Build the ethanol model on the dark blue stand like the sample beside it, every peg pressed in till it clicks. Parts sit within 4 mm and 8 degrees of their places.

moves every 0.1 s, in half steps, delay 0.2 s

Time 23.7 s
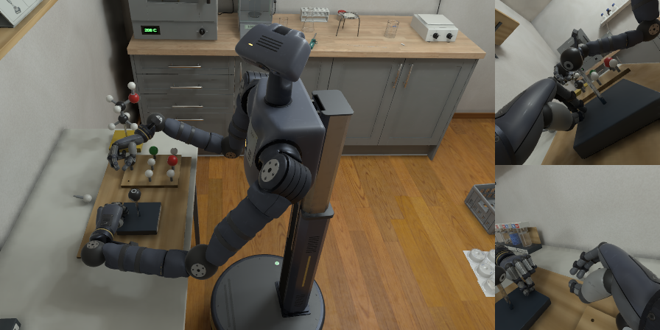C541 R396728506498557418407468480007t516537622i523558625m506559624r490541557l478541552e492740557 L404746468500572569499569428000t515454623i524448626m506448626r490459560l479460555e477723407

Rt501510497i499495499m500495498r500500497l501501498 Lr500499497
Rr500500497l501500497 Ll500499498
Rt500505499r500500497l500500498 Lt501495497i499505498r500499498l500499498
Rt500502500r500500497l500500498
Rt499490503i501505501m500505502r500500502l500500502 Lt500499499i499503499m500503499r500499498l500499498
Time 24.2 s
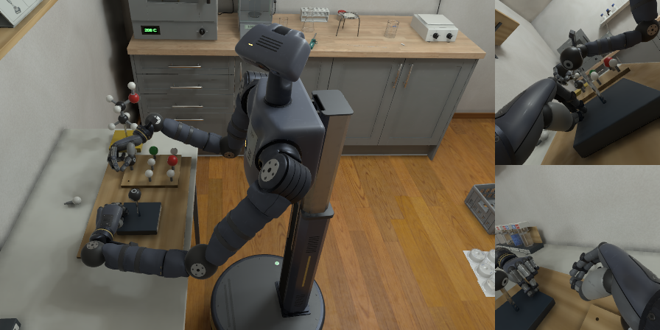C541 R396728506500557418407470480000t516543621i523555624m506555623r490540562l479539556e491740556 L404746468500572569499569428000t515454623i524449626m506449625r490458558l478459552e477723407

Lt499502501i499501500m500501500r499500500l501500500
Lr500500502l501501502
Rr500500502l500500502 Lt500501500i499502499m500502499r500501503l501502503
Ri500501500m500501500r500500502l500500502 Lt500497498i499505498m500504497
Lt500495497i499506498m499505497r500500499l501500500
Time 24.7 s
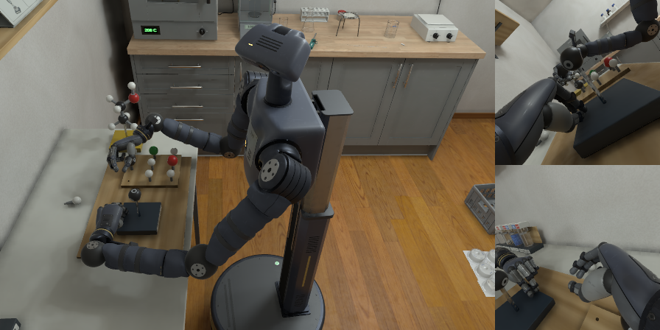C541 R396728506500557418407470480011t515534624i524560625m506560625r491540563l479539557e491740556 L404746468500572569499569428000t515455622i524448626m506449626r490458558l479459552e477723407

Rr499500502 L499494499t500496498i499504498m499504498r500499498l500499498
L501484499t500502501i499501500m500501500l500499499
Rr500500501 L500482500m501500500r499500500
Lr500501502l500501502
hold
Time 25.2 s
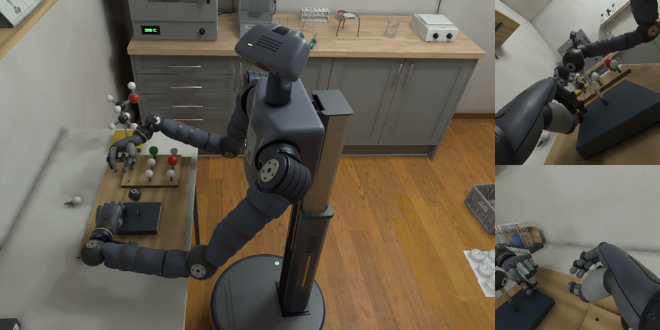C541 R396728506500557418407470480012t515533624i524561625m506561625r490540566l479539559e491740556 L404745468500572569499569428000t515457622i524449626m505450625r490457557l479459552e477723407

Lr500501502l500501502
Rt500497500i500503500m500503500
R499498501503504494500t500488500i500511500m500511500 L501486493
R496496502505508488500t500481500i500519500m500519500 L500470482500498500500t500499500i500502499
R493494502509510481500t500480500i500520500m500520500 L501460466497486497500
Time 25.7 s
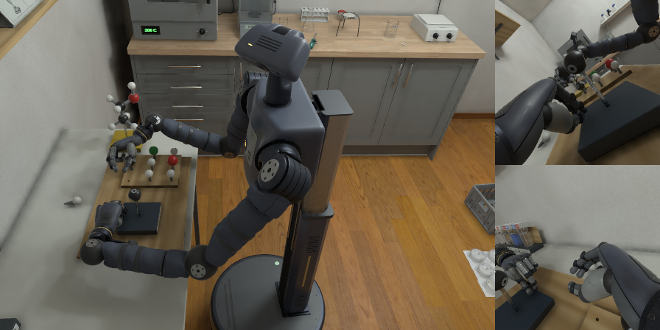C541 R396728506500557418406471480015t515532624i524562625m506562625r490540566l479539559e491740556 L404744468500572569499569428000t515458623i524449626m506450625r490459560l478460554e477723406

R492492500512510475500i500513500 L508456453493470493500
R492490500513512474500 L529456448491458495500
R490490502513516471500 L555460448493454496500e611534431
R489490501514518470500 L584464452496456502500e631532435
R487490499517520469500 L601466459500462506500e642522442
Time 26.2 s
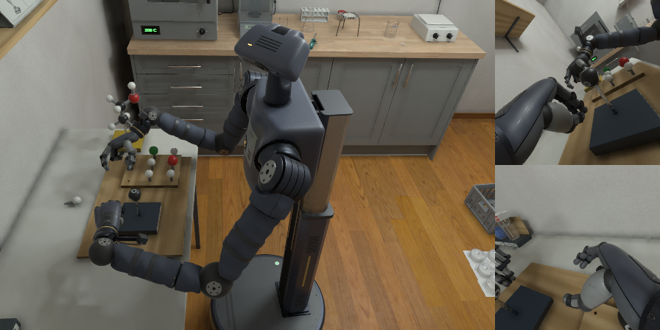C541 R393727506504564423401492488058t515510624i524583625m506584625r490540566l479539559e485738558 L408733457487576563519565426000t515457623i525450625m506450625r490459560l478460554e488726395

R483492495520526469500 L600470469503464506500t499499500e641510455
R477492493520532469500 L588476480504464504500i499502499e633502472
R471494484521538473500 L567482488503470503500m500502499e604498486
R468498476524544476500 L545488492504480501500
R463502469526550480500e442468466 L522494496503490500500
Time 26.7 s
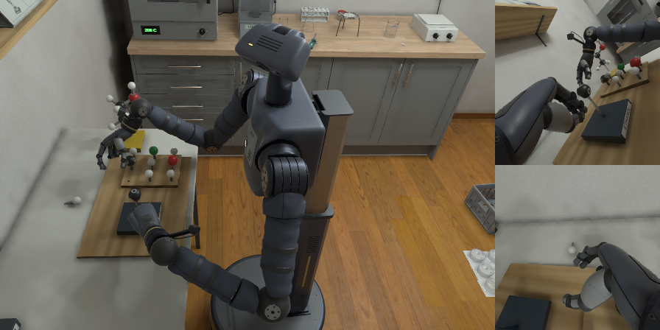C541 R389725506506574433403521514059t515510624i524583625m506584625r490540566l479539559e473733556 L431725447463575554542566438000t515457623i524450625m506449625r490459560l478460554e525731381

R457506464528554487500e441460473
R454512467528556496500e446460473
R456518468526556502500e450460471
R457526470523556510500e456460474 Lm500501499
R458534475522556517500e467468459
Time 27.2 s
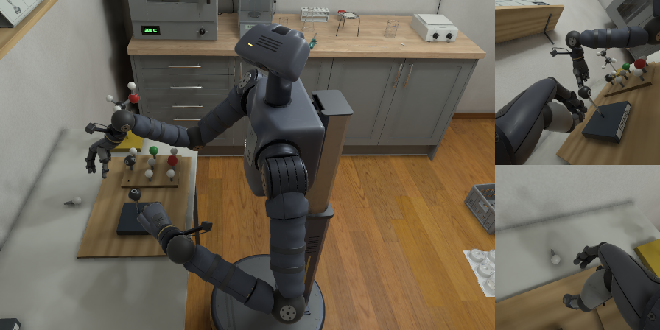C541 R377727498488588455425522562059t515510624i524583625m506584625r490540566l479539559e458724547 L435724446459574552546567442000t515457623i524450625m506450625r490459560l478460554e535731381

R458540478519554520500e481480437
R458546475518552522500e488482421
R461552478517546520500
R464556483515536516500
R474552490508522510500e486472455
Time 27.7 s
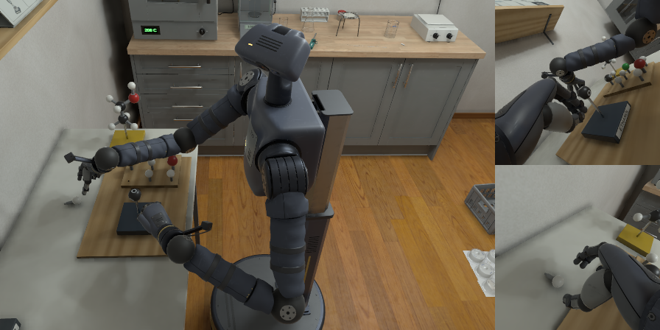C541 R364738492458590486464498593059t515510624i524583625m506584625r490540566l479539559e450716532 L435724446459575553546567442000t515457623i524450625m506449625r490459560l478460554e534731381

R486544498e487478488
R493528505500502500500e493490499 L500498503
hold
hold
hold
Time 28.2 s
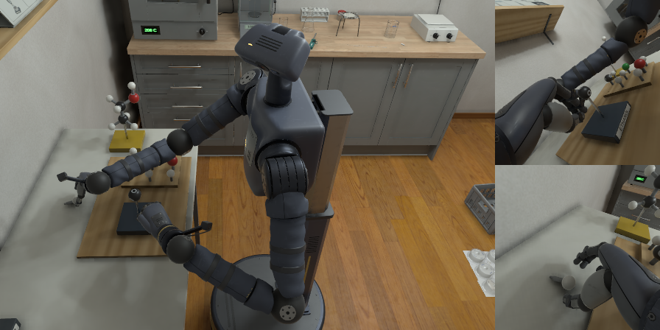C541 R359749491451587497478491597059t515510624i524583625m506584625r490540566l479539559e447710522 L435724447459575553546567442000t515457623i524450625m506449625r490459560l478460554e534731381

R497512497500500503500t500504500i500497500m500498500
R491522498500502506500t500505500i500498500m500499500e498494493
R491524498499502507500t500509500i500496500m500496500r500500498l500500499e495494493
R491520498497502506500t500501500i500499500m500499500r499500500l500500501e497494492
R496512499t500504500i500497500m500497500r500500499l500500499e497496492
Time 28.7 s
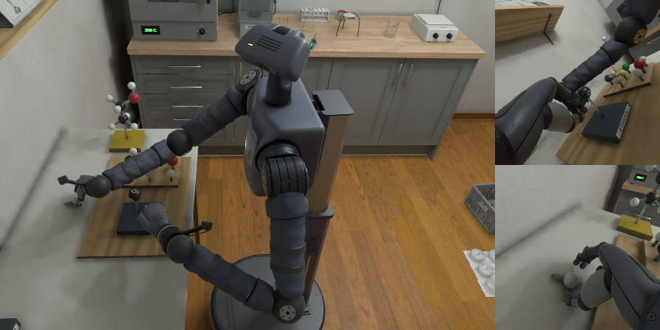C541 R358752490449586498479490597054t515513624i524581625m506583625r490540566l479539559e447709521 L435724447459574553546567442000t515457623i524450625m506449625r490459560l478460554e534731381

R499502499t500497500i500499500r500500501l500500501e498496496
R500500500500500500500e499498499
Ri500501500
hold
Rt500504500i500496500m500496500
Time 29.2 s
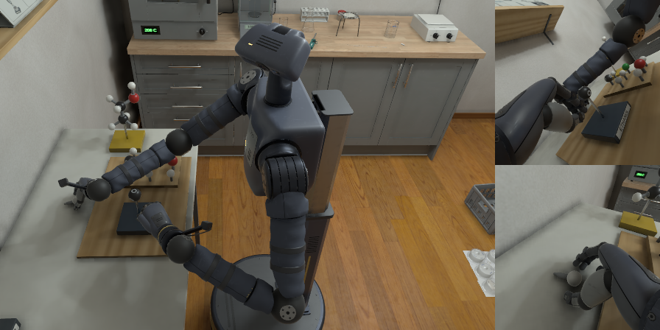C541 R357754490447585497480491597050t515514624i524579625m506580625r490540566l479539560e447708520 L435724447459574553546567442000t515457623i524450625m506449625r490459560l478460554e534731381

Rt500512500i500488500m500488500
Rt500512500i500488500m500488500
Rt500511500i500488500m500488500
Rt500510500i500495500m500495500
Rt500503500i500495500m500495500 Lt500500499m500501500
Rt500501499i500498499m500499499
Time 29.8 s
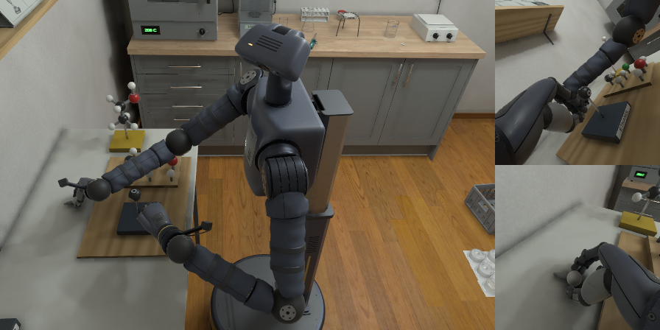C541 R357754490447585497480491597027t515525624i524567625m506567625r490540566l479539560e447708520 L435724447459574553546567442000t515457623i524450625m506449625r490459560l478460554e534731381

Rt500505498i499496499m500496498r500500499l500500499
Rt501511497i499495499m500496498r500500497l501500497
Rt501512497i499495499m500495499 Lt500499500m500501499
Rt501512497i499494498r500500497
Ri499493498m500494498r500500497l501500498
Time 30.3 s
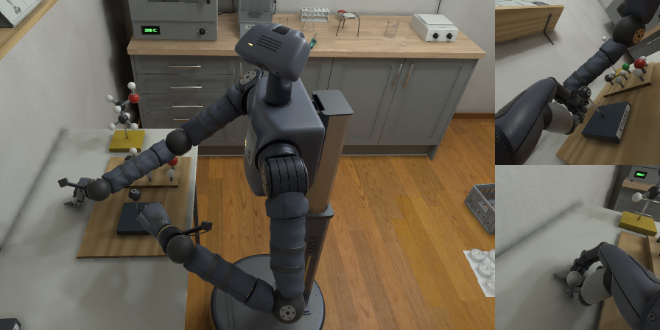C541 R357754490447585497480491597023t515527624i524565626m506565625r490540564l479539558e447708520 L435724447459574553546567442000t515458622i524450625m506450625r490459560l478460554e534731381

Rl500500498
Rr500500497l500500498
Rr500500497l500500498
L501500501501500501500
Rr500501497l500501498 L506500500506496505500
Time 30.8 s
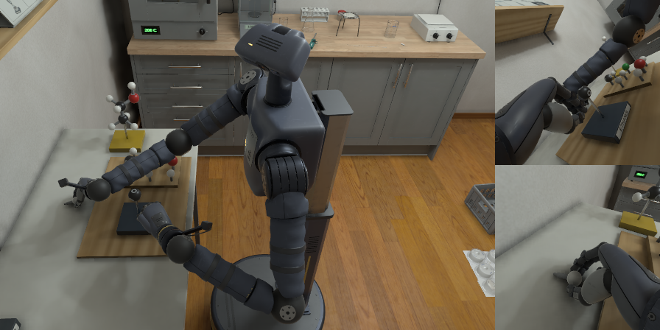C541 R357754490447585497480491597022t515527624i524565625m506564625r490540561l479539555e447708520 L435724447459574553546567442000t515457623i524450625m506450625r490459560l478460554e534731381

L508498500513492509500
L513496501519490515500m500502499
Rr499501499l500501498 L516496501522490517500t499499500
L516498501525488520500
L517498502527486521500
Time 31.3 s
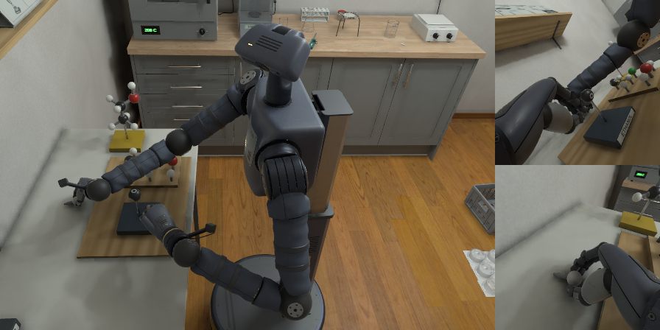C541 R357754490447585497480491597022t515527624i524565625m506564625r490541557l479540553e447708520 L437723447452567557544575450000t515457623i524450625m506450625r490459560l478460554e541733385

Rr500501499l500501500 L519496503530484524500
L520496505532482524500
L520498505539482522500e544512621
R503496500 L516500506545482516500e534502606
R506482500e494498513 L505504507548484500500e523498585
